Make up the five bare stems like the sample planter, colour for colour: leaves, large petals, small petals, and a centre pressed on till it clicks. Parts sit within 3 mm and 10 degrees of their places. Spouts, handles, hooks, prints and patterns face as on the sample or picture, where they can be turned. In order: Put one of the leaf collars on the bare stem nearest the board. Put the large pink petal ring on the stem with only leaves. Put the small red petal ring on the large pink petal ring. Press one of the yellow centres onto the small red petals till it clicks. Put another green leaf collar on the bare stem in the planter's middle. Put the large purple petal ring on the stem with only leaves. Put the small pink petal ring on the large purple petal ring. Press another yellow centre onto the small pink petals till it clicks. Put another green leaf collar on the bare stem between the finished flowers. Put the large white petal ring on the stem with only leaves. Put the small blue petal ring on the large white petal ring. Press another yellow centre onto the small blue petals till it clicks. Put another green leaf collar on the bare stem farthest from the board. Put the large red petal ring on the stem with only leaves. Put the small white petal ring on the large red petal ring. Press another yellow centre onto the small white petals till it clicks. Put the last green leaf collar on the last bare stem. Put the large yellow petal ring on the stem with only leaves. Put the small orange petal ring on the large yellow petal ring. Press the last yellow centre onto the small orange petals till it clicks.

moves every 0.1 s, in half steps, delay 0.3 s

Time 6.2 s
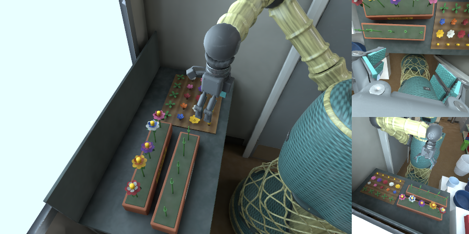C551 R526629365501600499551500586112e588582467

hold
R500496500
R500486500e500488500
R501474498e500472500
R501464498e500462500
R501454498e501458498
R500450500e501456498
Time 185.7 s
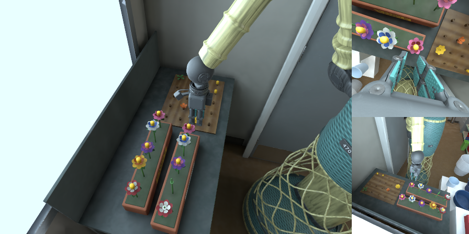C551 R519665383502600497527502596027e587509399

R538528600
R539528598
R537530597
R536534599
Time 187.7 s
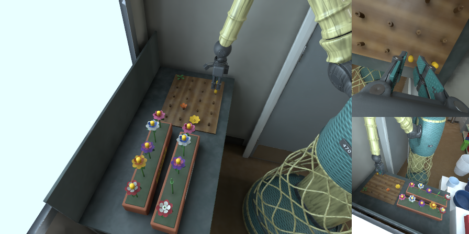C551 R554707475501600499528501596027e586532464

R500498500
hold
hold
hold
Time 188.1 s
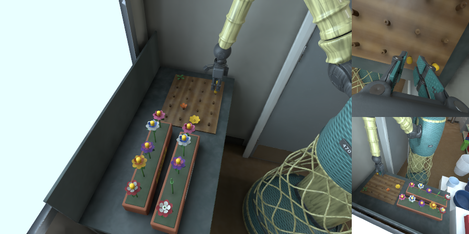C551 R555710476501600500528500596027e584535465

R499498497
hold
R501498498
hold
hold
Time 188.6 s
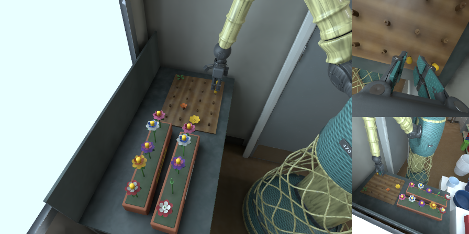C551 R554710476500600500528500596027e584535465

R503512497501500503500
R506526495501498503500
R506530495
R501526498
R503514499
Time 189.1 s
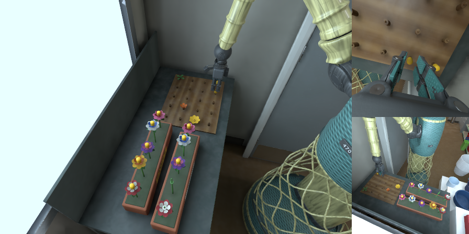C551 R555711475499600500528500596027e583536465

hold
R501498498
R501500498500500500473
hold
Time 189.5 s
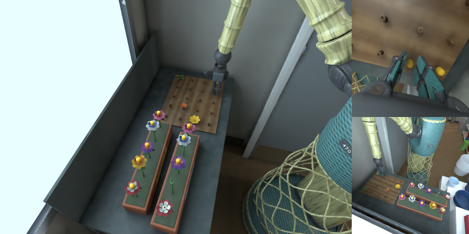C551 R555716475499600500527500596027e578540465

hold
hold
hold
hold
